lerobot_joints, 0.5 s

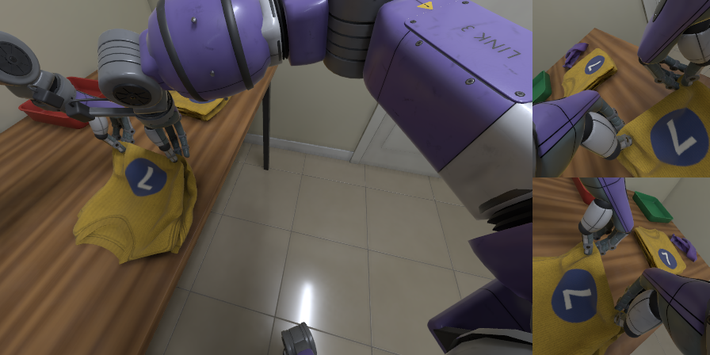R joints 129 13 -103 90 73 -74 82, 547 43 92, -23 1 -97, 97 -3 -23, 0, tips 16 46 121, 22 59 126, 5 57 126, -12 50 122. L joints 122 35 -94 71 96 -63 -12, 630 153 92, -16 17 -97, -67 71 23, 0, tips 22 -44 122, 21 -60 126, 5 -56 125, -13 -50 121. Torso joints 346. Base. Head -23 53. Camera 178 -29 437, 55 -23 -80, -38 -92 0
{"right_j1.pos": 129.0, "right_j2.pos": 13.3, "right_j3.pos": -103.2, "right_j4.pos": 89.8, "right_j5.pos": 73.1, "right_j6.pos": -74.1, "right_j7.pos": 82.3, "right_grip.pos": 0, "right_thumb_x.pos": 16.2, "right_thumb_y.pos": 46.0, "right_thumb_z.pos": 121.1, "right_index_x.pos": 21.6, "right_index_y.pos": 59.1, "right_index_z.pos": 126.1, "right_middle_x.pos": 5.3, "right_middle_y.pos": 57.2, "right_middle_z.pos": 125.8, "right_ring_x.pos": -12.3, "right_ring_y.pos": 50.2, "right_ring_z.pos": 121.8, "left_j1.pos": 121.9, "left_j2.pos": 35.3, "left_j3.pos": -94.2, "left_j4.pos": 71.0, "left_j5.pos": 96.2, "left_j6.pos": -62.8, "left_j7.pos": -12.4, "left_grip.pos": 0, "left_thumb_x.pos": 21.7, "left_thumb_y.pos": -43.7, "left_thumb_z.pos": 121.9, "left_index_x.pos": 21.4, "left_index_y.pos": -60.1, "left_index_z.pos": 126.1, "left_middle_x.pos": 5.0, "left_middle_y.pos": -55.6, "left_middle_z.pos": 125.3, "left_ring_x.pos": -12.8, "left_ring_y.pos": -50.2, "left_ring_z.pos": 121.5, "t1.pos": 346.3, "forward.pos": 0.0, "left.pos": 0.0, "turn_left.pos": 0.0, "pan.pos": -22.6, "tilt.pos": 53.3}

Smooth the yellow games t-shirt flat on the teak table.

{"right_j1.pos": 123.7, "right_j2.pos": 12.4, "right_j3.pos": -103.3, "right_j4.pos": 77.1, "right_j5.pos": 78.0, "right_j6.pos": -71.3, "right_j7.pos": 69.9, "right_grip.pos": 0, "right_thumb_x.pos": 21.0, "right_thumb_y.pos": 78.6, "right_thumb_z.pos": 100.2, "right_index_x.pos": 19.3, "right_index_y.pos": 30.3, "right_index_z.pos": 112.2, "right_middle_x.pos": 4.9, "right_middle_y.pos": 43.4, "right_middle_z.pos": 118.4, "right_ring_x.pos": -12.3, "right_ring_y.pos": 50.6, "right_ring_z.pos": 121.8, "left_j1.pos": 118.4, "left_j2.pos": 21.6, "left_j3.pos": -95.1, "left_j4.pos": 50.3, "left_j5.pos": 97.1, "left_j6.pos": -66.2, "left_j7.pos": -19.5, "left_grip.pos": 0, "left_thumb_x.pos": 21.3, "left_thumb_y.pos": -78.6, "left_thumb_z.pos": 99.7, "left_index_x.pos": 19.1, "left_index_y.pos": -31.2, "left_index_z.pos": 112.0, "left_middle_x.pos": 5.0, "left_middle_y.pos": -41.9, "left_middle_z.pos": 117.8, "left_ring_x.pos": -12.8, "left_ring_y.pos": -50.5, "left_ring_z.pos": 121.4, "t1.pos": 345.1, "forward.pos": 0.0, "left.pos": 0.0, "turn_left.pos": 0.0, "pan.pos": -22.6, "tilt.pos": 53.2}
